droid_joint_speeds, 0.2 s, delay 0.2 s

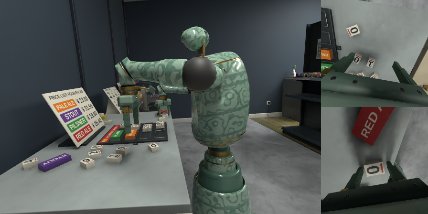R joints 20 69 -18 130 112 -122 -33, 353 -351 872, 0 -1 -100, -87 -49 1, 68. L joints 116 80 -99 119 135 -116 78, 401 387 1003, 0 -1 -100, 0 100 -1, 110. Torso joints 285. Base. Camera 206 1041 1188, 12 -98 -18, -99 -11 -7

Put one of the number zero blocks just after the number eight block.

[0.01, 0.00, 0.00, 0.00, 0.01, 0.00, 0.01, 0.68, 0.00, 0.00, 0.00, 0.00, 0.00, 0.00, 0.00, 0.00, 0.000, 0.000, 0.000, 0.00]
